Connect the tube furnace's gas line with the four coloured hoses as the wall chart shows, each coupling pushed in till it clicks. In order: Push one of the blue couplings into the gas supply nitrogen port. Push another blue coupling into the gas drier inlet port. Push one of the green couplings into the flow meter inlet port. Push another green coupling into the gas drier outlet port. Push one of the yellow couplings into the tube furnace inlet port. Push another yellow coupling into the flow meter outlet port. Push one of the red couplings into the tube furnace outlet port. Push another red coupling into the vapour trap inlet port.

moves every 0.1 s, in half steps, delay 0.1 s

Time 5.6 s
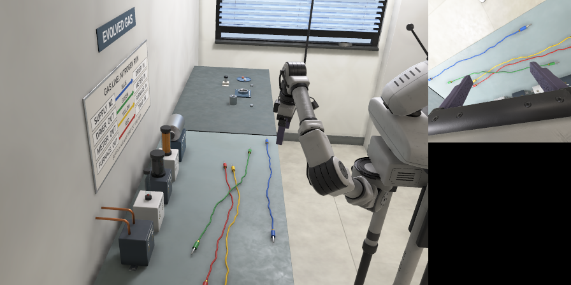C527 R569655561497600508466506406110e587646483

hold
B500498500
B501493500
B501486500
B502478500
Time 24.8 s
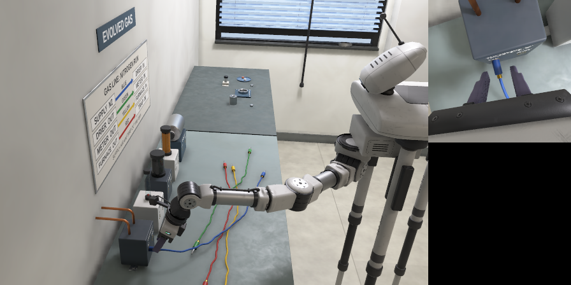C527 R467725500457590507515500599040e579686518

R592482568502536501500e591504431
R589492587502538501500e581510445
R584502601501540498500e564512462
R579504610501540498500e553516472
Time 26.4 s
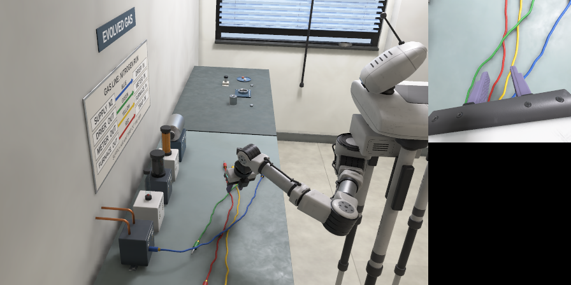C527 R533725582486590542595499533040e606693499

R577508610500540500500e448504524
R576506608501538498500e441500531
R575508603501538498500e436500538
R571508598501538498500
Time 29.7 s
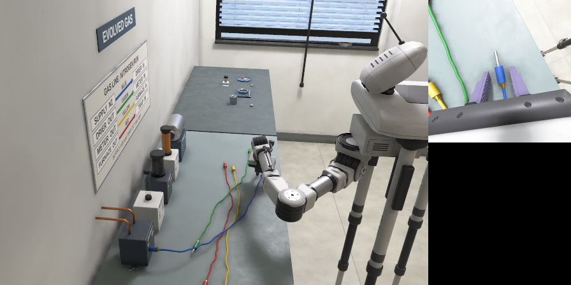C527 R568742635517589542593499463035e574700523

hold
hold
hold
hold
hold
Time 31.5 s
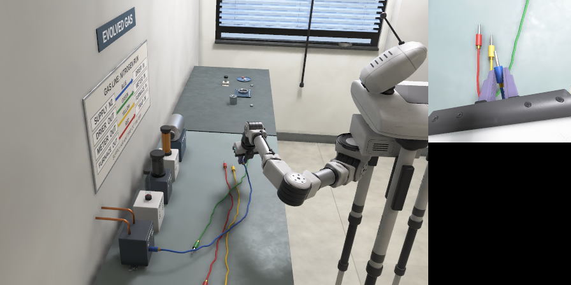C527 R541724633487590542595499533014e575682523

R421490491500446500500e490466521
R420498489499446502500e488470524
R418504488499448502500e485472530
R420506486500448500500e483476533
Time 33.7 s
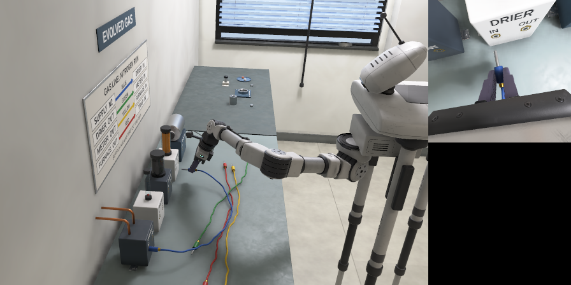C527 R487731623457590503509501600014e562673545

R479500509
R476500506
R476500503
R475500502
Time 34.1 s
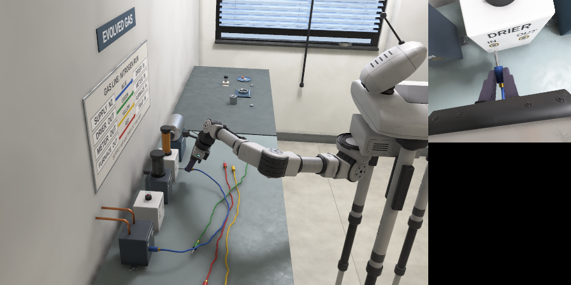C527 R482731624457590503510501600014e560675549

R470500504500500503500e494500516
R468500504
R466498503502500504500
R465498504502500504500
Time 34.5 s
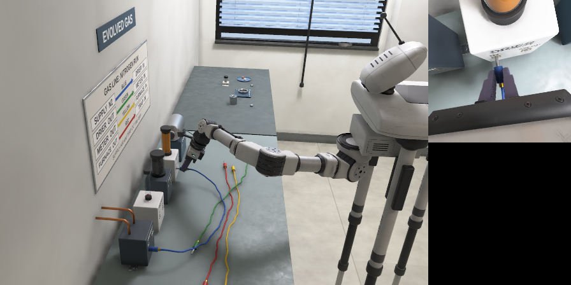C527 R477731625457590503509501600014e558675552

R468498504
R472500502
hold
hold
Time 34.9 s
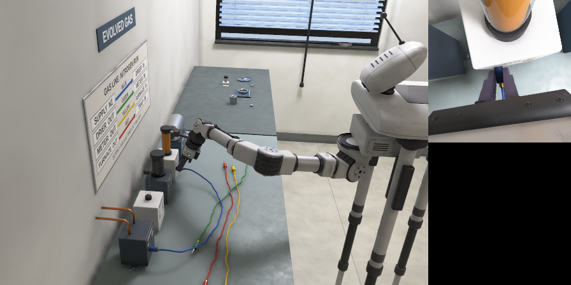C527 R473731625457590503509501600014e557677555

R492500501500500503500
R498500499500500500520
R500500500
hold
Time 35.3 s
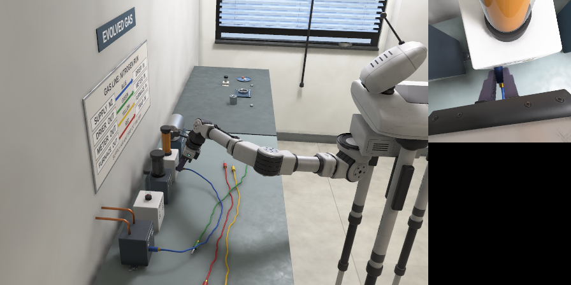C527 R473731625457590503509501600014e557677555

hold
hold
hold
R500498500500500500506
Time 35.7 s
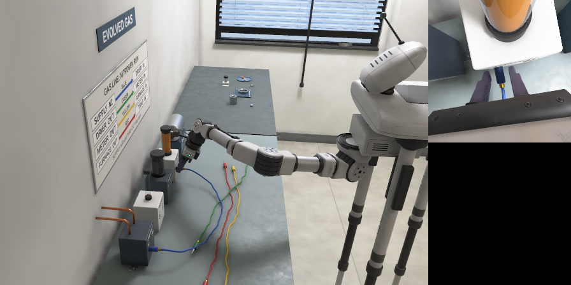C527 R473731625457590503509501600034e557677555

R503492500
R510484498500498500500
R525472490500492500500e511476484
R539464478499484502500e519462474
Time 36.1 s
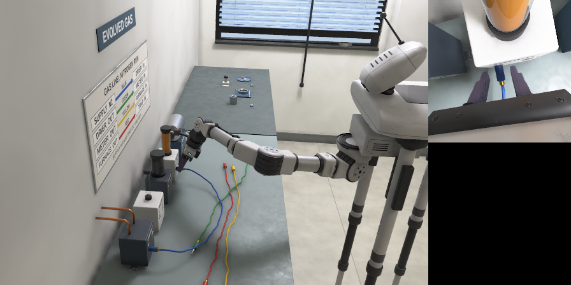C527 R474729625457590503508501600040e558676555

R556462459499476502500e528458458
R566468438499470502500e536458446
R558478410499464502500e543464434
R547488390499460502500e542492426
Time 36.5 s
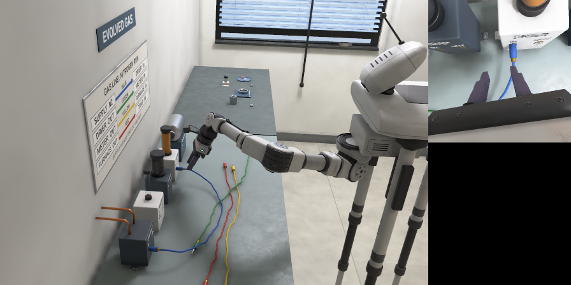C527 R486721615455589494490502599040e563668546

R531496374499460502500e541512424
R518500365499460502500e543508431
R512502360499458502500e546500437
R513500361499458502500e548496444
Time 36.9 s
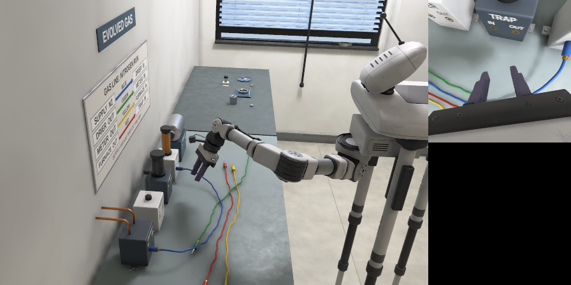C527 R492720589457588481462502592040e572667531

R515500363499458502500e550494448
R514500364499460502500e546496455
R514502364496460502500e545494460
R514504367496460502500e541498464
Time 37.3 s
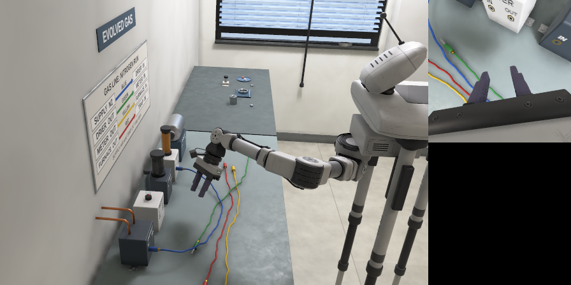C527 R495720560464588468436502577040e583666520

R514506373497460503500e537502469
R513512380500460503500e531508474
R512518394499464502500e523508480
R510518414499468502500e515508486
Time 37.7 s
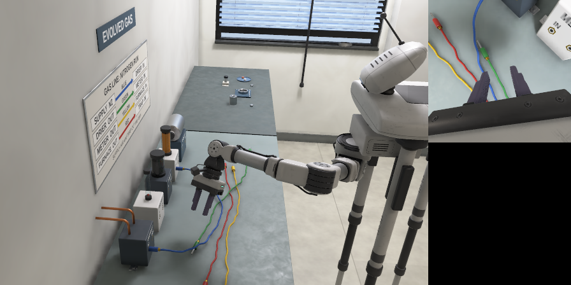C527 R498722534473587458417501556040e591667513

R508514441499478502500
R504510464499486502500
R500504484
hold
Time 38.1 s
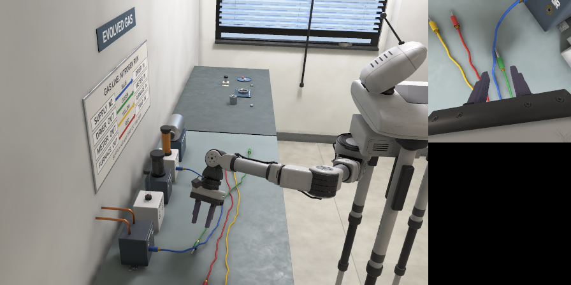C527 R500725523479586454410501543040e593669511

hold
R499506502500496500484
R497516503500492500500
R495532506500486500500
R492542509500482500500
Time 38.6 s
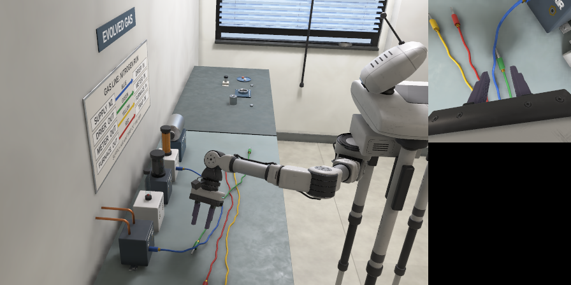C527 R499726523480586453408501540040e592670511

R493548508500484500500e473520513
R496548505500490500500
R497542500
R497534497
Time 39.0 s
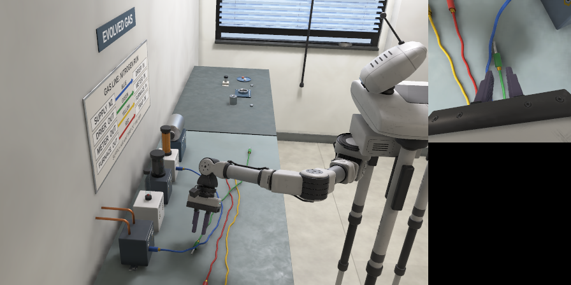C527 R498736524485586451405501530024e587674513

R496522489
R497514482
R497506473
R493502471
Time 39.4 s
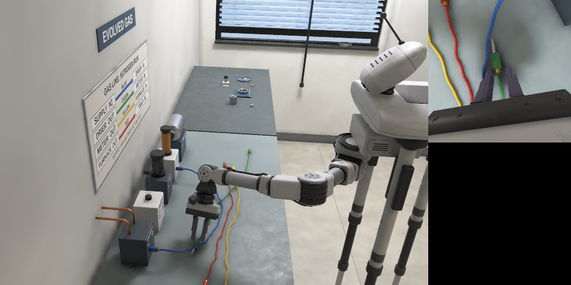C527 R497741522485586451405501530024e587677513

R492502475
R494504482e500498500
R498504490
R498502496
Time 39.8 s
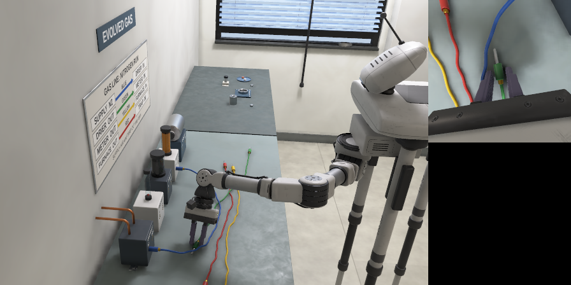C527 R496742517485586451405501530024e587678512

hold
R500502500500500500476
hold
hold
hold
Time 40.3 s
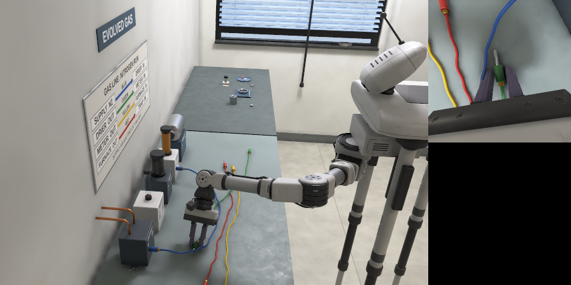C527 R496742517485586451405501530024e587678512

hold
hold
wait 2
R500498503500502500500
R499496510500504500500
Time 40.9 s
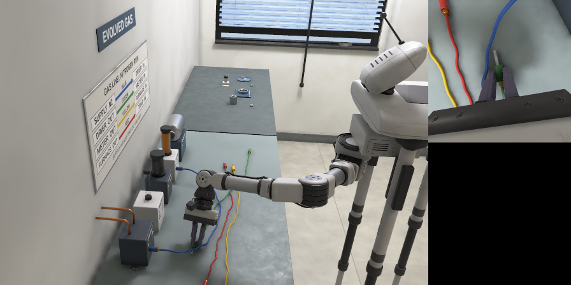C527 R496742517485586451405501530014e587678512

R500490518500508500500
R499484528500512500500
R498472530500516500500
R498464530500522500500
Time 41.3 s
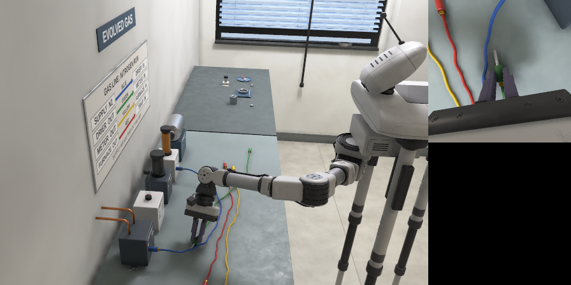C527 R496740521482586452407501537014e588677512

R495460525501532498500e518474494
R493462518501540498500
R491468513500546500500
R491478511500552500500
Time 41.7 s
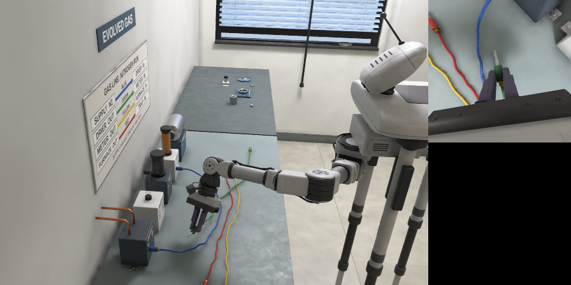C527 R495732526472586458419501558014e591673511

R489482509500556500500e535500477
R491482511501556498500e534500479
R491480511500556500500e533504480
R491484511500556500500e528510482
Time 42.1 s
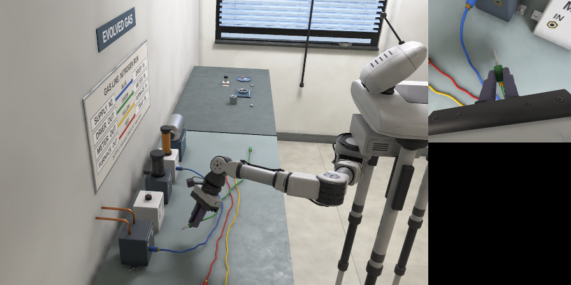C527 R493728528458587473448501585014e598672506

R488486514501556498500
R486490517501552498500
R476504522500548500500
R465518525500542500500
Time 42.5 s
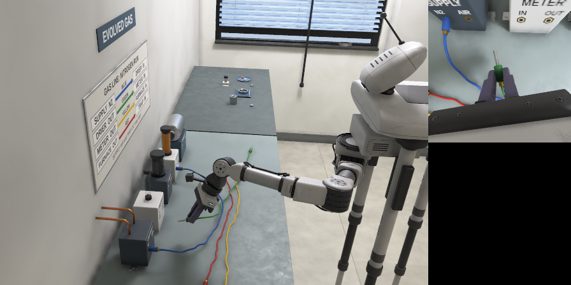C527 R490725532452587492484500599014e602676503

R458526527500532500500
R459526526500524500500e466522515
R470518517500516500500
R481506507500510500500
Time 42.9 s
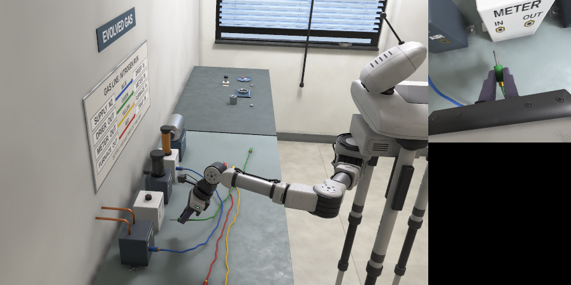C527 R482731537451587503506500600014e596682505

hold
R497500500
R500500500
hold
hold
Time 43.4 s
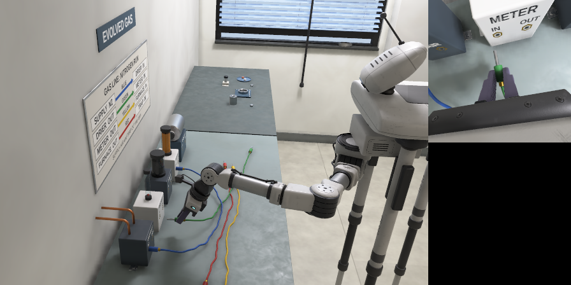C527 R480731537451587504509500600014e594683506

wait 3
R497500503500502500500
R492500506
R487498512
R481498516
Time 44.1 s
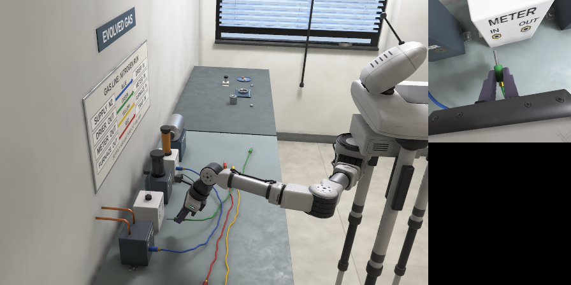C527 R479731538451587505510500600014e594684506

R478498513
R476500506
R475500505
R473500503
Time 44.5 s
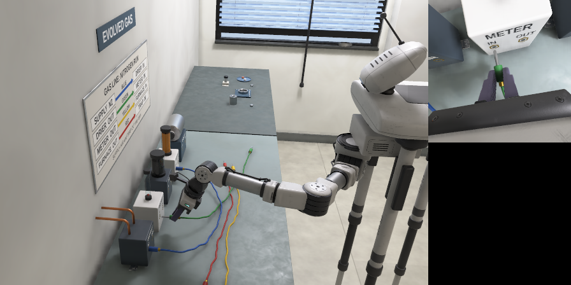C527 R474731540451587505510500600014e589684509

R470500504500500503500e479500516
R467500501e480498517
R465500501500500503500
R463500503
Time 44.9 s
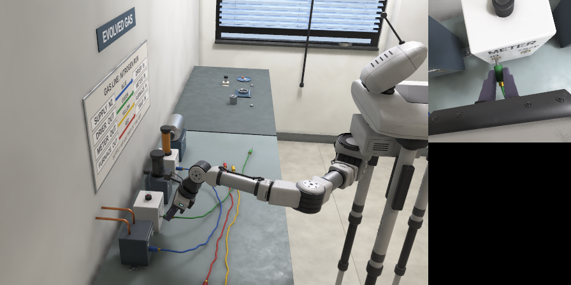C527 R469731541451587505510500599014e585684513

R466500503
R472500502
hold
hold
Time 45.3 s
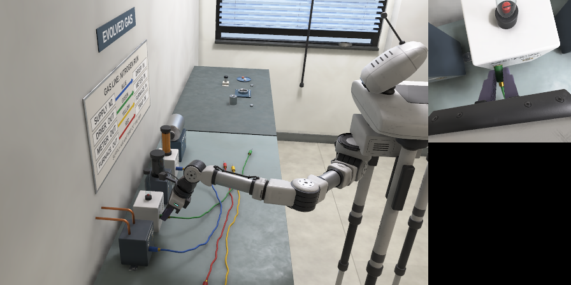C527 R466731541452588505510500600014e581685516

R490500499500500503500
R498500499500500500520
R500500500
hold
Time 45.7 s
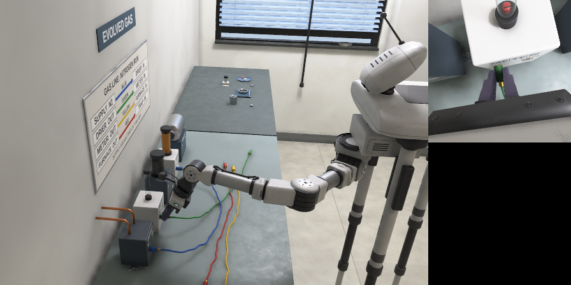C527 R466731541453588505510500600014e581685516

hold
hold
hold
R501498498500500500506
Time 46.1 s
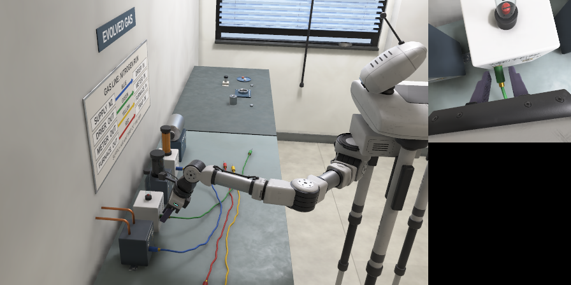C527 R466731541452588505510500600034e581685516

R504492498500502500500
R510484501500504500500
R526472506500508500500
R544464514500512500500e534476476
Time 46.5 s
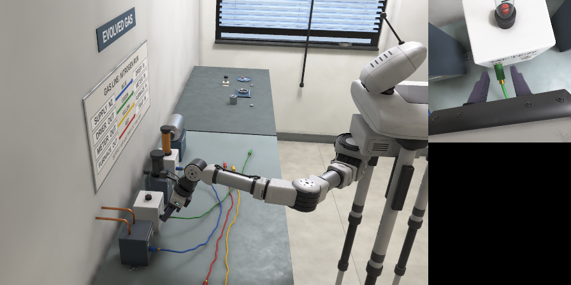C527 R467729541452588506512500599040e582684515

R566462528500520500500
R580468548500528500500
R584480572500534500500e544496470
R581492593500536500500e534496479
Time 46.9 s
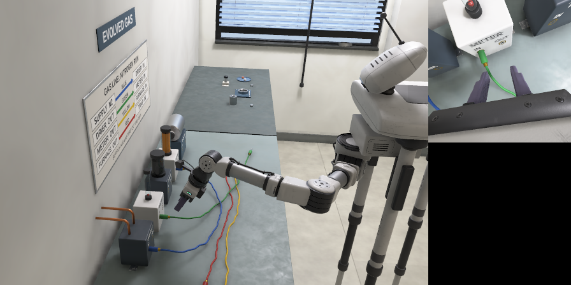C527 R481721549453587513527500596040e591681509

R575500609498536499500e516498490
R569504617500538497500e501502498
R565508621501538498500e486508507
R563510623501538498500e480508512
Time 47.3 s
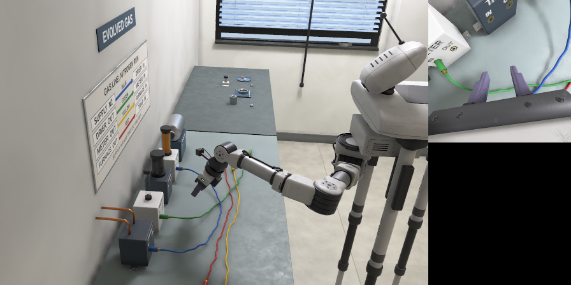C527 R497721571459588524551500586040e595680506

R563508623500538500500e477504515
R563506620500536500500e470504519
R565506618501536498500e462508526
R566506620501536498500e458506530
